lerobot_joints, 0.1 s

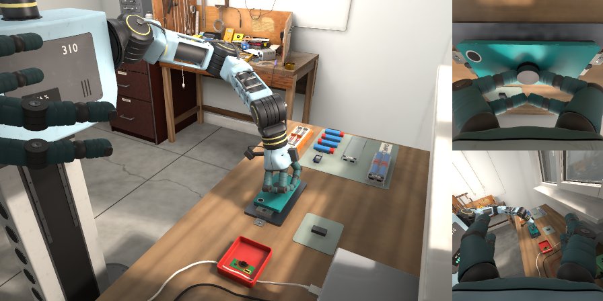R joints 39 51 -3 105 130 -76 65, 454 -186 429, 14 98 -11, 94 -17 -28, 112, tips 19 -66 131, 19 66 131, -19 66 131, -19 -66 131. L joints 47 66 -63 108 57 -69 -44, 496 306 27, 31 1 -95, -6 100 -1, 21, tips 18 19 107, 19 -18 107, -19 -8 103, -19 8 103. Torso joints 660. Base. Camera 740 -343 531, -48 73 -49, 83 55 1
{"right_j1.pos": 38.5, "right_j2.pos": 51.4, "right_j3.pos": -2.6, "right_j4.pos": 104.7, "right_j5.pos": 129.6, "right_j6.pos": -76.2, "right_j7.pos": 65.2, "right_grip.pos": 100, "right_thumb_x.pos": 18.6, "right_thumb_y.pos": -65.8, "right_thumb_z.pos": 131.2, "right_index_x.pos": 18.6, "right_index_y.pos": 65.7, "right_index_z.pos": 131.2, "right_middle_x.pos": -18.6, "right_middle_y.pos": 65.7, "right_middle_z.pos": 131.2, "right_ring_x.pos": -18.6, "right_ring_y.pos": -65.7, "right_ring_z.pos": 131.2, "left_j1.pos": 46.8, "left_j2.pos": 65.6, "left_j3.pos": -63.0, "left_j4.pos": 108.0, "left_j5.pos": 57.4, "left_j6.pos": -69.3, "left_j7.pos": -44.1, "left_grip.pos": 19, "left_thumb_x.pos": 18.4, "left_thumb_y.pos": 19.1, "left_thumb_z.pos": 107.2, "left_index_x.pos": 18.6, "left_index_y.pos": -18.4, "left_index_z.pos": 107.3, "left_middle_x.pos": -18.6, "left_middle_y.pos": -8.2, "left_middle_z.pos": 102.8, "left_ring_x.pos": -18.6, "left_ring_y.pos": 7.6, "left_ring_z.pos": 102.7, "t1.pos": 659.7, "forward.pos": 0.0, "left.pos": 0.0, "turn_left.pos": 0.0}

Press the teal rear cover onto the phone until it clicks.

{"right_j1.pos": 38.5, "right_j2.pos": 51.5, "right_j3.pos": -2.4, "right_j4.pos": 104.9, "right_j5.pos": 129.7, "right_j6.pos": -76.2, "right_j7.pos": 65.4, "right_grip.pos": 100, "right_thumb_x.pos": 18.6, "right_thumb_y.pos": -65.8, "right_thumb_z.pos": 131.2, "right_index_x.pos": 18.6, "right_index_y.pos": 65.7, "right_index_z.pos": 131.2, "right_middle_x.pos": -18.6, "right_middle_y.pos": 65.7, "right_middle_z.pos": 131.2, "right_ring_x.pos": -18.6, "right_ring_y.pos": -65.7, "right_ring_z.pos": 131.2, "left_j1.pos": 46.7, "left_j2.pos": 66.7, "left_j3.pos": -62.6, "left_j4.pos": 109.5, "left_j5.pos": 57.2, "left_j6.pos": -68.9, "left_j7.pos": -43.2, "left_grip.pos": 6, "left_thumb_x.pos": 18.5, "left_thumb_y.pos": 11.2, "left_thumb_z.pos": 104.1, "left_index_x.pos": 18.6, "left_index_y.pos": -5.9, "left_index_z.pos": 101.1, "left_middle_x.pos": -18.6, "left_middle_y.pos": -8.2, "left_middle_z.pos": 102.4, "left_ring_x.pos": -18.6, "left_ring_y.pos": 7.3, "left_ring_z.pos": 103.2, "t1.pos": 659.5, "forward.pos": -0.1, "left.pos": -0.2, "turn_left.pos": 0.0}
